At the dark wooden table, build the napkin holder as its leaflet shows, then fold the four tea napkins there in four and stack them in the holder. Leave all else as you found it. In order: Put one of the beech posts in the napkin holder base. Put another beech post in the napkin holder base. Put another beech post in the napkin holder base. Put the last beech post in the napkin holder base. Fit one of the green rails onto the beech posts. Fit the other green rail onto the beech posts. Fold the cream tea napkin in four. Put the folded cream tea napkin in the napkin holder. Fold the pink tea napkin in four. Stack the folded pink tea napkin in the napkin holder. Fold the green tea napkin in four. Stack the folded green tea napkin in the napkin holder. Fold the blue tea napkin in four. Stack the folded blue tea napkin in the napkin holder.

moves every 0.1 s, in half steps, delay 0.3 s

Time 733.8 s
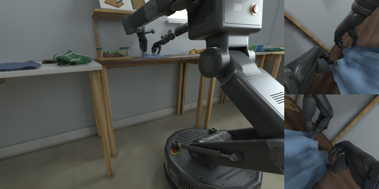C519 R536509593477595520428469562038t515521624i521573625m504573625r488574622l472575609e632445534 L512502579504597524482524405000t514460624i522451625m504448625r487449622l473447609e490465468

R502502496 L493520496t501495499i500501500r500504500l500502500
R504502497 L491518495t502487496i499505498m500503499l500504500e500504500
R504502497 L489518494t503479492i499509496m500505498
R504504497 L488516493t503479491i498511495
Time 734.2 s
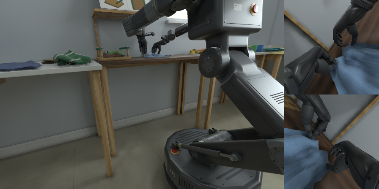C519 R536511593477595520428469562038t515521624i521573625m504573625r488574622l472575609e632446534 L511507579504597524482524405000t514460624i522451625m504448625r487449622l473447609e491467468

L488514493t503481492
R503502499 L489510494
L493506496t504482493i498513495
hold
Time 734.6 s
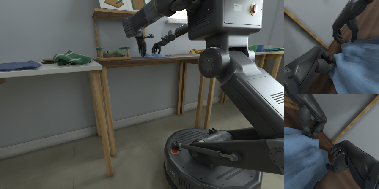C519 R537511593476595520428469562037t515521624i521573625m504573625r488574622l472575609e632446535 L509511579504597524482524405000t514455623i523450625m504449624r487453622l472451609e490468467

R502502496 Lm501504498
Lt504482492
Rt500498500 Lm501505498
hold
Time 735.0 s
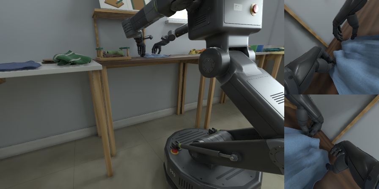C519 R537511593477595520428469562037t515521624i521573625m504573625r488574622l472575609e632446535 L507513578504597524482524405000t513454623i522450626m504449624r487453622l472451609e490469466

hold
hold
Rt500497501 L502498496t504481492
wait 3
Rt500496501
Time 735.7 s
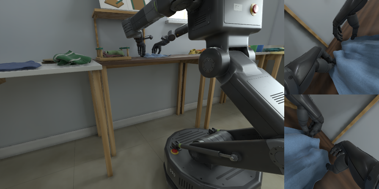C519 R537511593477595520428469562036t515522624i521573625m504573625r488574622l472575609e632446535 L508513578504597524482524405000t513454623i522450625m504448625r487453622l472451609e490469466

Li498513494
hold
hold
Rt500495500
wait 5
